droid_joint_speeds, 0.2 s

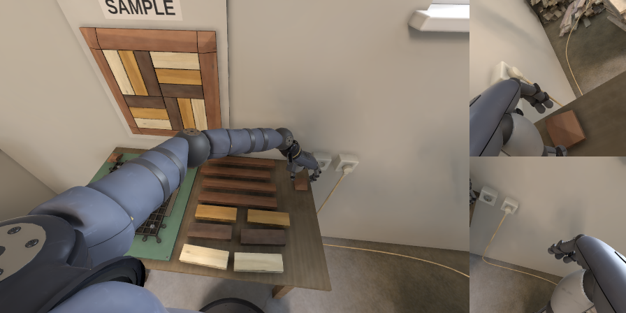R joints 102 95 -69 134 -92 85 -141, 381 -360 386, 0 0 -100, 100 0 0, 96, tips 15 -12 123, 21 106 124, 4 106 125, -13 107 122, -28 104 102. L joints 70 10 -93 49 106 -39 -42, 643 -29 49, 2 -5 -100, -37 93 -5, 56, tips 15 -12 125, 23 -82 126, 7 -82 125, -10 -40 66, -22 -39 59. Torso joints 764. Base. Head 24 47. Camera 123 32 655, 62 28 -73, 41 -91 0

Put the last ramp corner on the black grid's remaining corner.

[0.01, -0.01, 0.01, -0.01, 0.01, 0.01, 0.00, 0.00, 0.000, 0.000, 0.000, 0.000, 0.000, 0.000, 0.000, 0.000, 0.000, 0.000, 0.000, 0.000, 0.000, 0.000, 0.000, -0.07, -0.08, -0.07, -0.17, 0.28, -0.01, -0.41, 0.42, 0.000, 0.000, 0.000, 0.000, 0.000, 0.000, 0.000, 0.000, 0.000, 0.000, 0.000, 0.000, 0.000, 0.000, 0.000, -0.005, 0.000, 0.000, 0.00, 0.00, 0.00]
